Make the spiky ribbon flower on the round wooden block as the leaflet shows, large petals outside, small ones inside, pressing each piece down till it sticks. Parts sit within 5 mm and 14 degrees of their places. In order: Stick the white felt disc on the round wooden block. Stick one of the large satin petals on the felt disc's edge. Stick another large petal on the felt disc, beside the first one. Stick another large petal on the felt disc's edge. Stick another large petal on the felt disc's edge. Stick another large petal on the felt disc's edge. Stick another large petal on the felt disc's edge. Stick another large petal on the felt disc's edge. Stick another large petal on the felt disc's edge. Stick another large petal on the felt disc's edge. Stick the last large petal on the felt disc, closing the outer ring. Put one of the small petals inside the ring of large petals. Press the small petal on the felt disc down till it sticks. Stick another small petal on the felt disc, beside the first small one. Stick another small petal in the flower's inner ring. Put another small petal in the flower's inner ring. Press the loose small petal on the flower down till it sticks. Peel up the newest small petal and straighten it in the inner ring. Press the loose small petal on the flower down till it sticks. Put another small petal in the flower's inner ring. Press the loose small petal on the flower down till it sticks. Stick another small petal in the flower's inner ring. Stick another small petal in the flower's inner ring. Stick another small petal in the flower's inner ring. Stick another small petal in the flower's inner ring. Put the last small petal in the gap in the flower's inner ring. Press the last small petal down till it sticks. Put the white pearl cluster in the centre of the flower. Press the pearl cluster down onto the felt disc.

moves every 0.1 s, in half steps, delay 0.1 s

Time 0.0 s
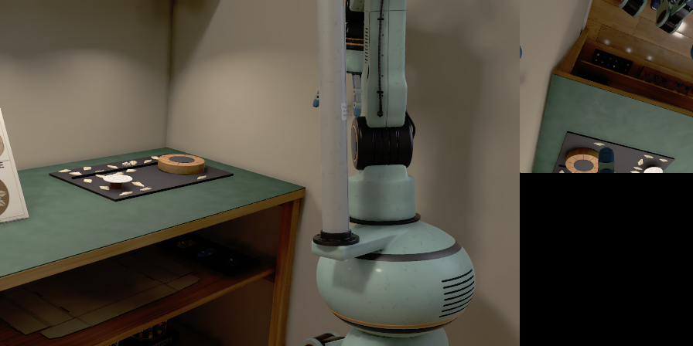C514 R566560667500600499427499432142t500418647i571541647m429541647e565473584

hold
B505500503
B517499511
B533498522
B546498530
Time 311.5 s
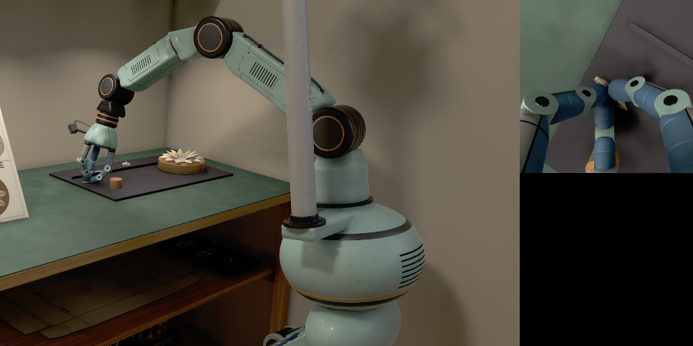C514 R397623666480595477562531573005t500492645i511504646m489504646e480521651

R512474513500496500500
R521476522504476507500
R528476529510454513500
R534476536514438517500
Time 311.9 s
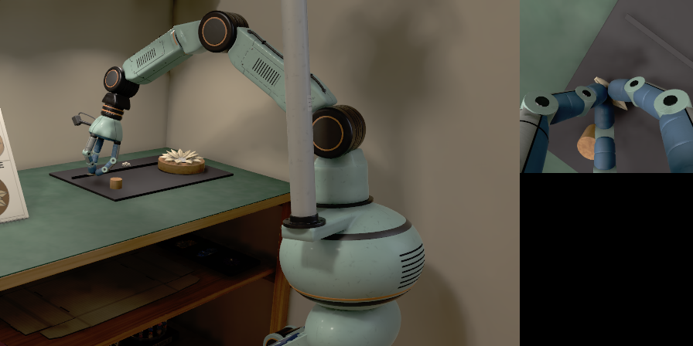C514 R402618671479595476546531583005t500492645i511504646m489504646e484517653

R541478541515430519500
R546478545516424520500
R544480546518422522500
R544484546518422522500
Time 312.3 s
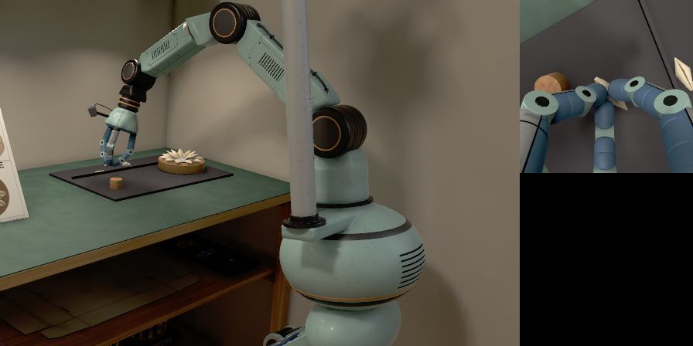C514 R411613680477594476490523597005t500492645i511504646m489504646e490511657

R545484548518422522500
R546486545518422522500
R544486546519422523500
R544488546519424523500
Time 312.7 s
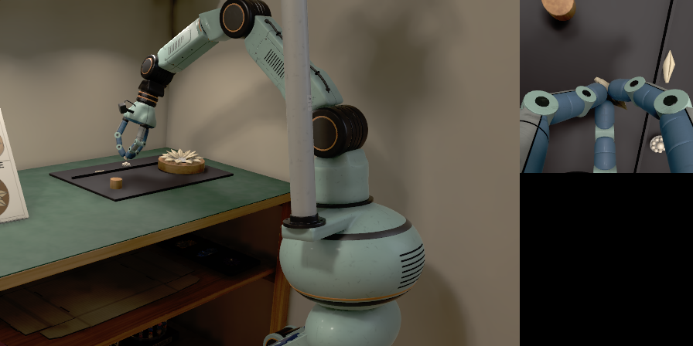C514 R421609690475593474435504576005t500492645i511504646m489504646e496508661

R544488546521424525500
R544488544522424523500
R544490544522422523500
R543492542522422523500
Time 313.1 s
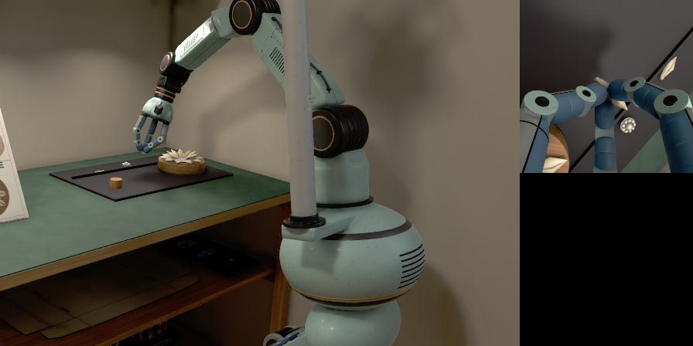C514 R429607699473593473408483534005t500492645i511504646m489504646e500506663

R541494543522424523500
R541496543522424523500
R541496543523422525500
R540498539525422526500
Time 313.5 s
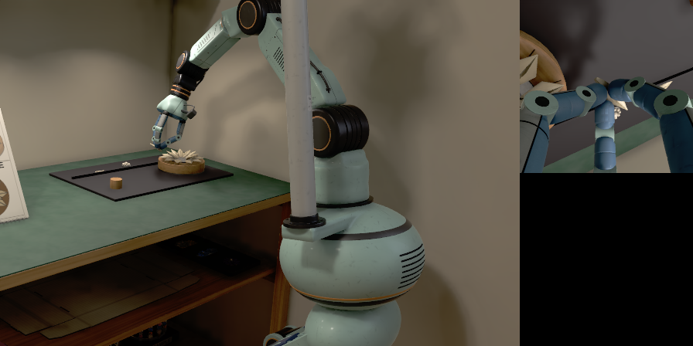C514 R439606710471591472413462467005t500492645i511504646m489504646e506506669

R539500538525422526500
R536504538525422526500
R533506535525424526500
R528510529523428525500
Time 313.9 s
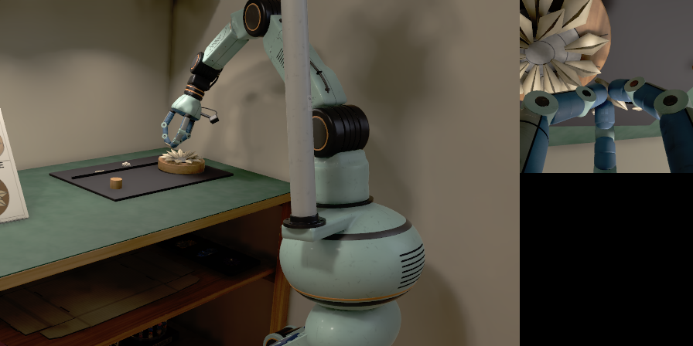C514 R447606718469590471456459420005t500492645i511504646m489504646e509507673

R521514522522436523500
R514516514517450517500
R508514506514466512500
R503508500508482506500
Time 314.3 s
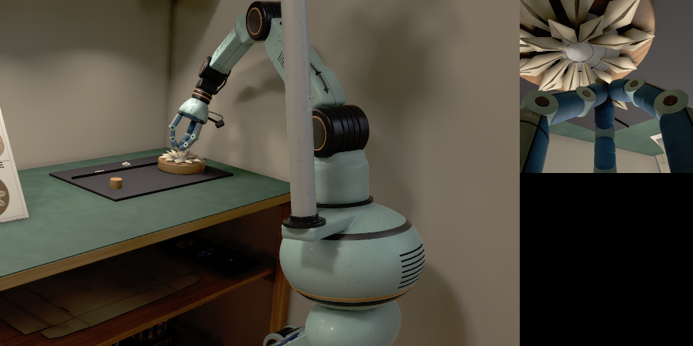C514 R450609721468590470492466406005t500492645i511504646m489504646e510509676

R500502500
hold
R500500500500500500500
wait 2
R499508501497504497500
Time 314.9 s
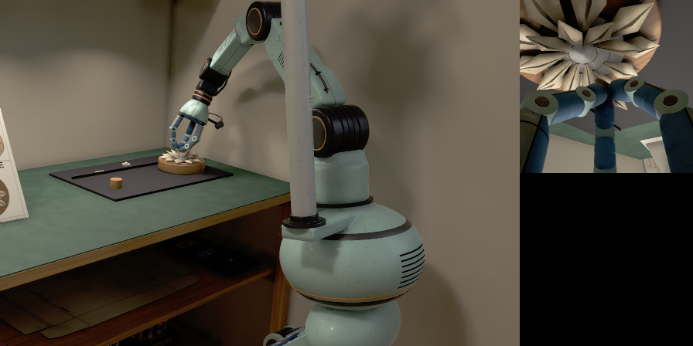C514 R451609721467590470498468405005t500492645i511504646m489504646e510509676

R497518503496508493500
R499522501
R500520500
R500514500
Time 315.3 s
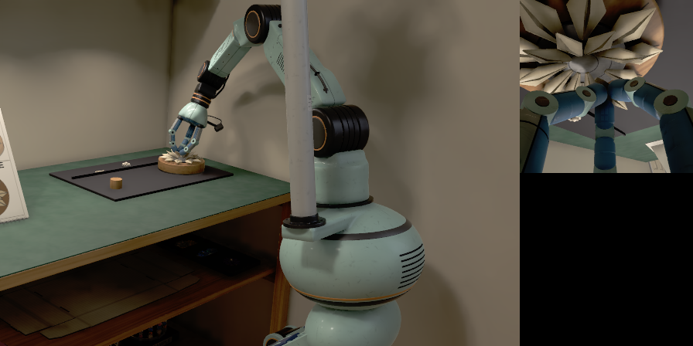C514 R450613721469590470494466406005t500492645i511504646m489504646e509512677

R500512500
R500508500
R500506500
hold
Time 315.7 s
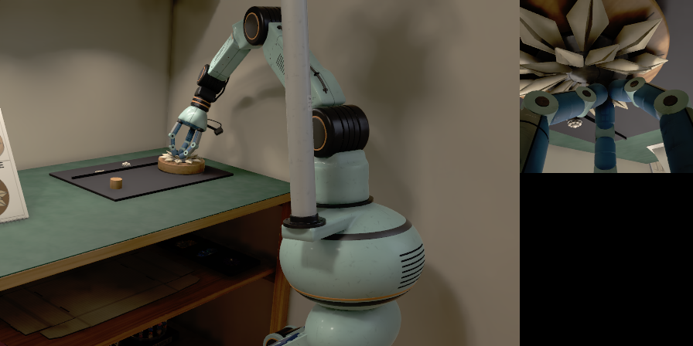C514 R450615721469590470494467406005t500492644i511505646m489505646e509513678

hold
R500500500
hold
hold
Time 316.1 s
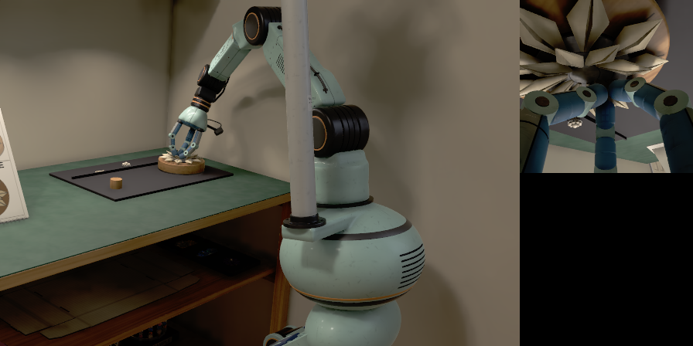C514 R450615721469590470494467406005t500492644i511505646m489505646e509513678

hold
R500504500499500501500
R500506500496500501500t500499501i496499499m504499499
R500504500491500503500t500497502i498500500m502500500
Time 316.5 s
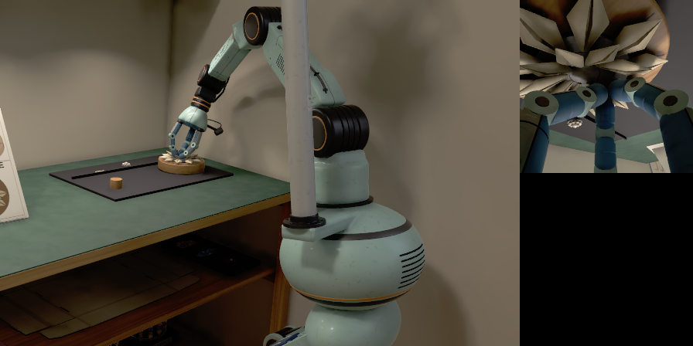C514 R450615721469590469494466406005t500493644i511505646m489505646e509513678

R500504500490500504500t500493502i502502500m498502500
R501506499490500504500t500492502i502503500m498502500
R501506499490500504500t500488503i505504500m495504500
R501504499493500501500t500488503i504504500
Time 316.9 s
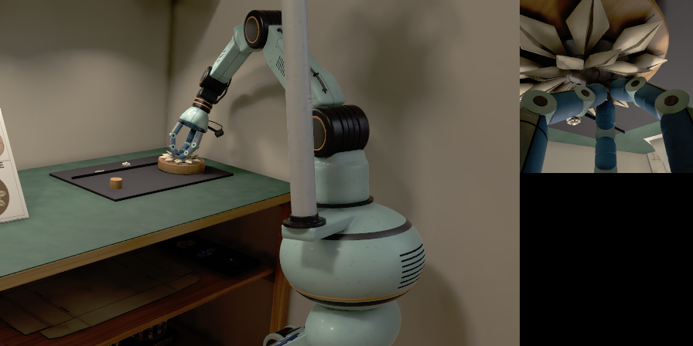C514 R451615721466587463495460409010t500490644i512507646m487507646e509516681

Rt500488503i503502500m498502500
Rt500490503
Rt500488503i502501500m498501500
R497502500
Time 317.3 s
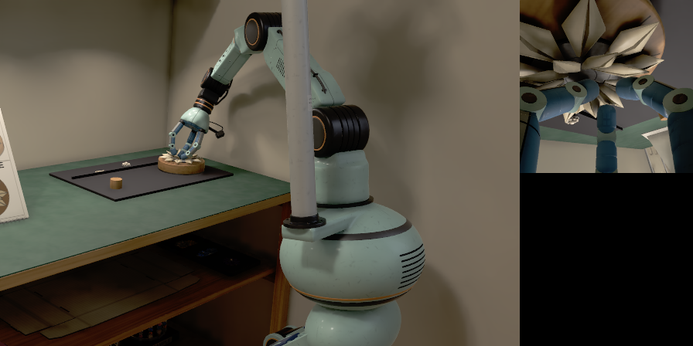C514 R451615721466586462495458410019t500484645i515509646m485509646e509516681

R499498501t500488503
R500492503t500490503
R501486504t500492503
R498476504
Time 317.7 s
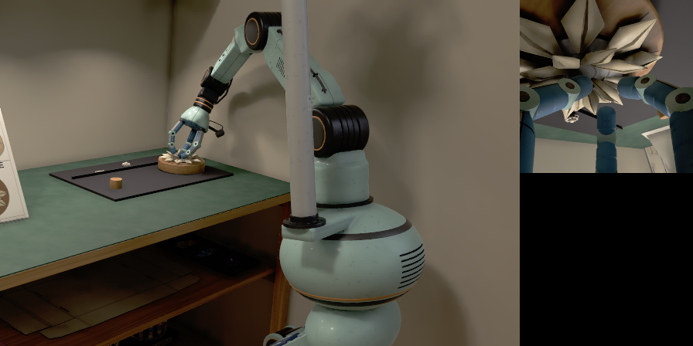C514 R451614721466586462495458410026t500476647i517510646m483510646e509516681

R494466506t500503500
R491466505t500507498
R491472505t500507498
R496484504t500505499
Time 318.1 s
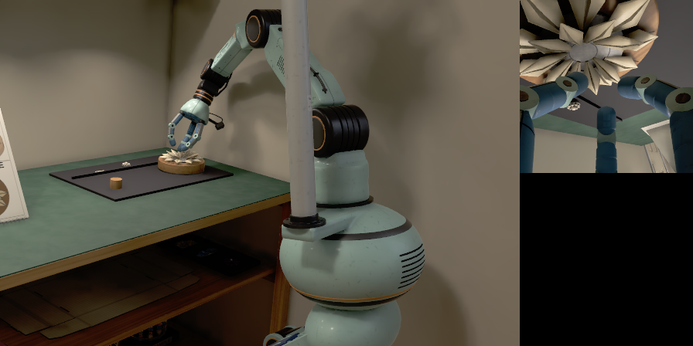C514 R450608723466586462495458410027t500475648i517510646m483510646e510514680

R499494501
hold
hold
R492490497506494500500t500497500i503501500m497501500
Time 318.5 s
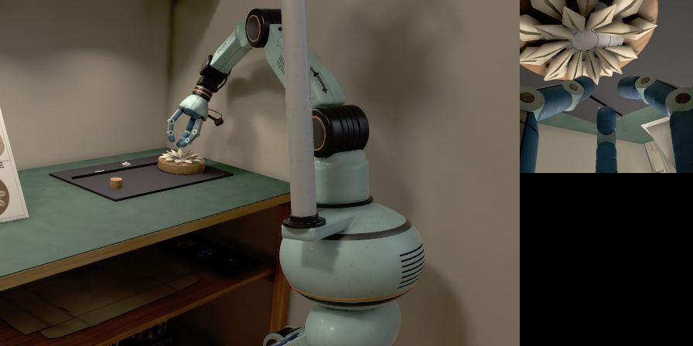C514 R449606723466586462495458410024t500480647i517510646m483510646e510514680

R482482492513486502500
R458480482521478502500
R433486470527470499500
R409496460531464498500
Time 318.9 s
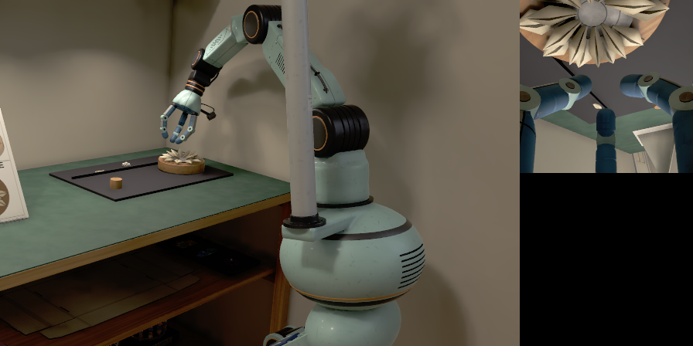C514 R441602719471591469510471405030t500477647i520511646m480511646e506511674

R396504455533460499500
R392508453531460498500
R389512453531458495500
R389518453530458494500
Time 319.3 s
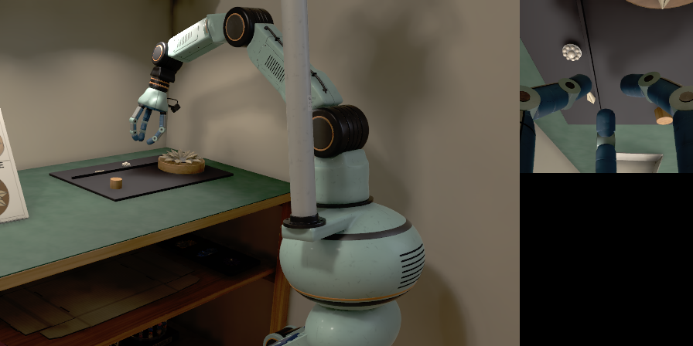C514 R418604710481597484540493408030t500477647i520511646m480511646e493517667

R391520452528458492500
R401518456527460491500
R417518463526462489500
R441514473519468491500
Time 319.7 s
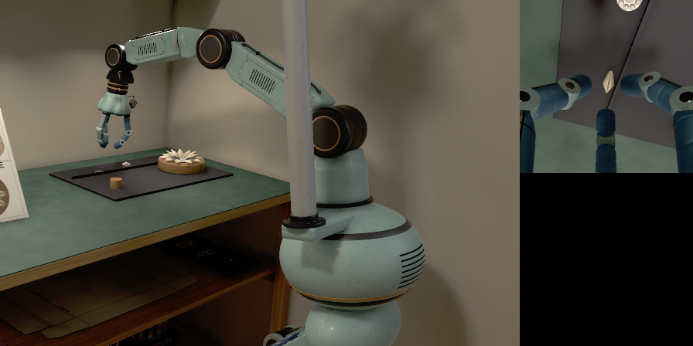C514 R397608701491600500566506425030t500477647i520511646m480511646e478534660

R466508485513476493500
R486504494509488497500
hold
R500500500500500500500
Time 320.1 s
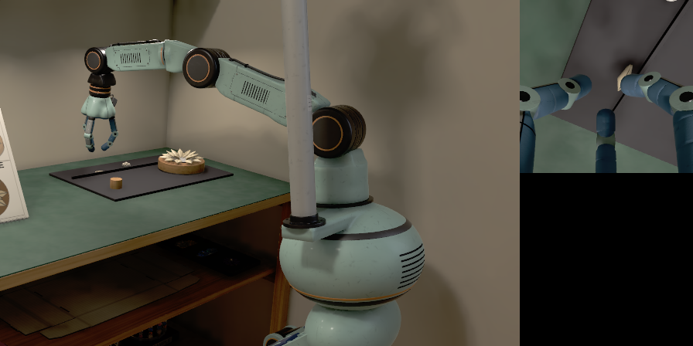C514 R392609699494600506574508433030t500477647i520511646m480511646e474541657

hold
hold
R500524503
R498546504
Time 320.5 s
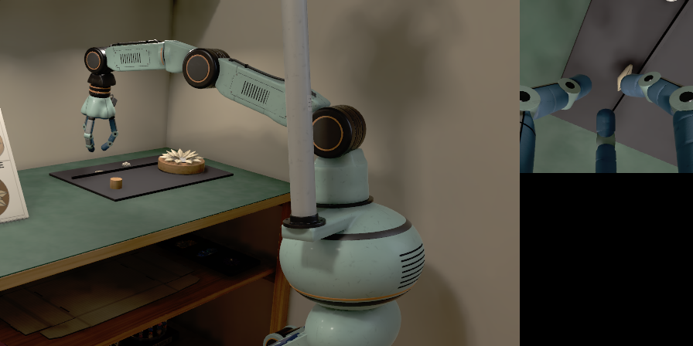C514 R392611699494600505574508433030t500477647i520511646m480511646e473542657

R498556504
R500552503
R500542500
R500528500
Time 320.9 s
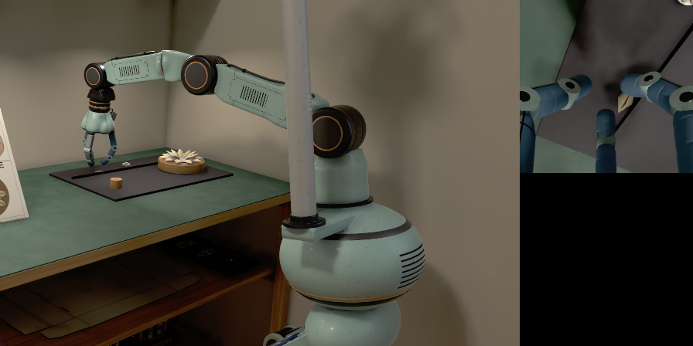C514 R392622700494600505574508433030t500477647i520511646m480511646e473547658

R499518501
R500512500
R500506500
hold
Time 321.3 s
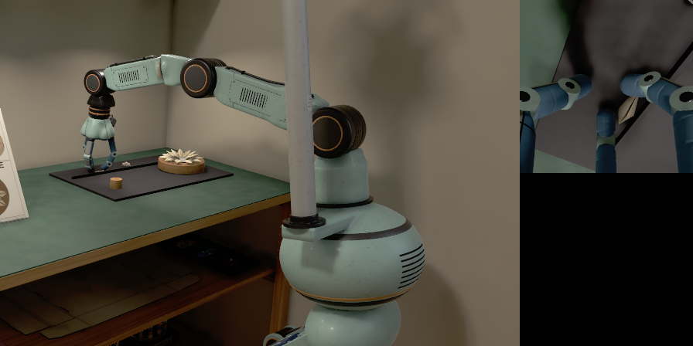C514 R392625700494600505574508433030t500477647i520511646m480511646e472548658

R508502500
R516502499
R518502499i500501501
R516500499m501502501
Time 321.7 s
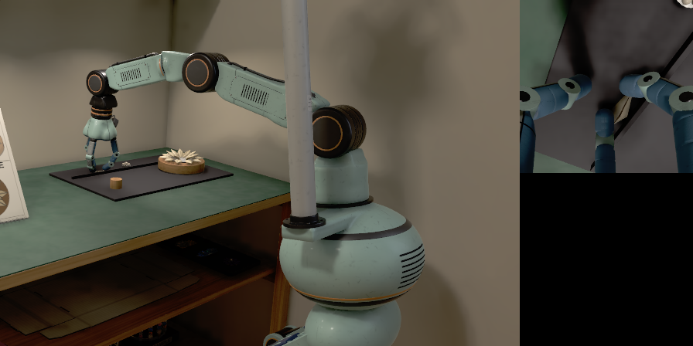C514 R395625700494600505574508433029t500477647i519510646m480510646e474543658

R506500494i501502501
R496502487i502502501m501504501
R489502483m501505501
R488502481i500503501m501505501
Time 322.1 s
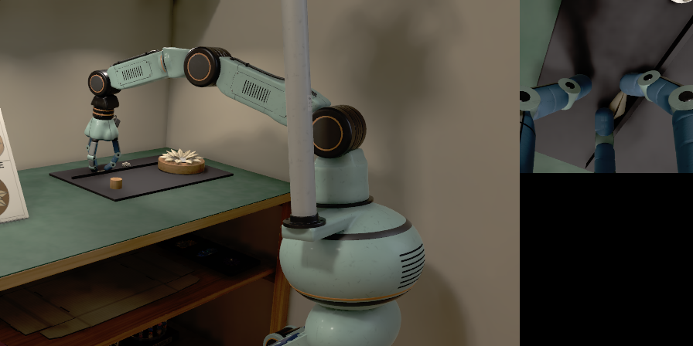C514 R395624698494600505574508433030t500477647i521510647m481512647e474541657

R488502484m500501500
R488504484i498503500m499500500
R488504484
R486504486i496503500m499499500
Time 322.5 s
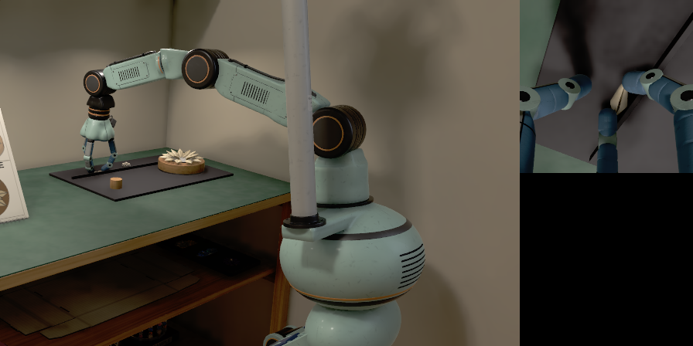C514 R392624695494600506574508433032t500477647i522511647m480512647e473542656

R485504493i496502500
R483504497
R480504500i496500499
R480504500
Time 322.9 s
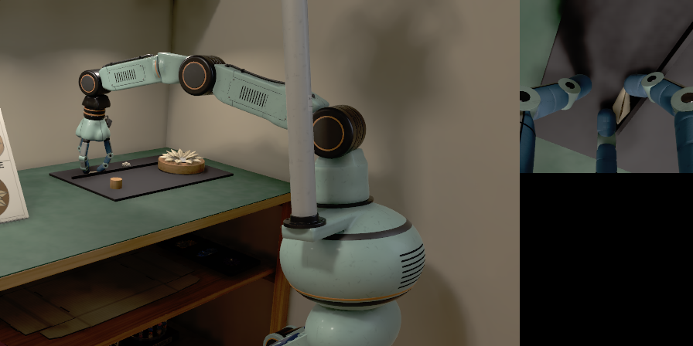C514 R389624694495600505574508433032t500477647i520514647m480512647e471549655

R482504501i497498499
R483502502500500503500i498498499
R489502500i500498500
R494502500i501498500m499499500
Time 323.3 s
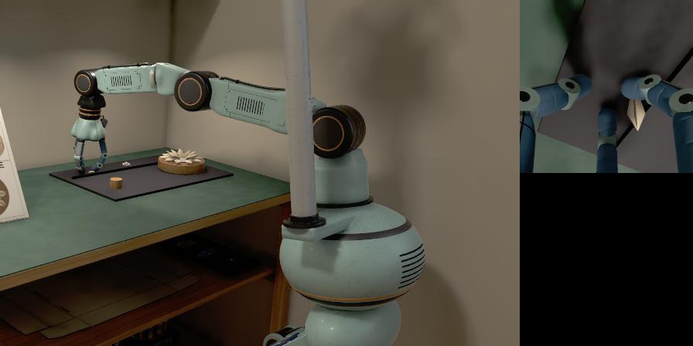C514 R386625694494600505574508433029t500477647i518513646m481512647e469556655

Ri502499500
hold
hold
R500494503i502499501m498499501
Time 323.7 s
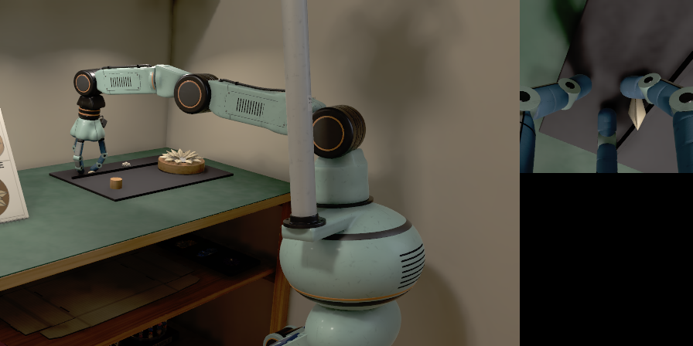C514 R386625694494600505574508433029t500477647i519512646m481512646e469558655

R501484501t500505500i498497501m503497501
R501476499i497498500
R503470494504504499500t500501499i498500499m502499499
R506462480511514495500t500508497i489495496m511494495
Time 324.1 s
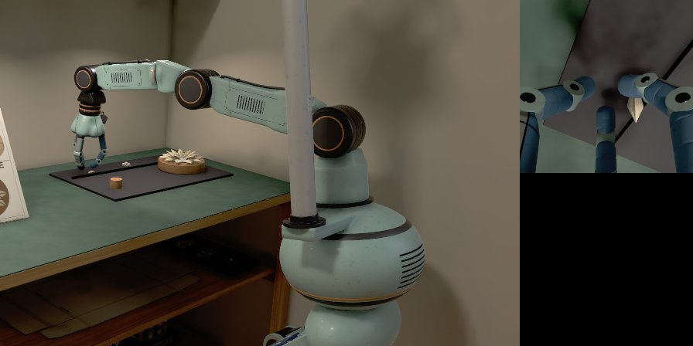C514 R386620694494600506573509432023t500481647i517510646m483509647e470553655

R509454463517524492500t500501500i499500500m502499499
R514456454523534489500t500507498i492495497m509495496
R515468452527536488500t500512494i486491491m515492491
R509482463524530491500t500498501i502501502m497502502
